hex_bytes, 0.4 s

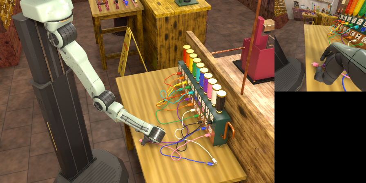R -38 1292 1212, -42 90 16, 34 0 94, 13, tips 22 34 128, 23 79 130, 8 52 90, -13 48 80. Base. Camera 1331, -4 61 79, 100 6 0

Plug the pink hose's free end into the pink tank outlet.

8107E48328447FF76AE32800800800800800800800800800800800800800800800
